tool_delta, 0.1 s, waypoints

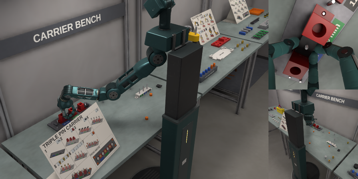R -445 1138 1545, 4 100 8, 76 2 -65, 23, tips 0 -38 153, 10 6 149, -8 5 151. Base. Camera 1174, -1 52 85, 100 1 0

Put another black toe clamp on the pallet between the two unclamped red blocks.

R500500500498499500538t500499499i525515502m474515501 B500500500
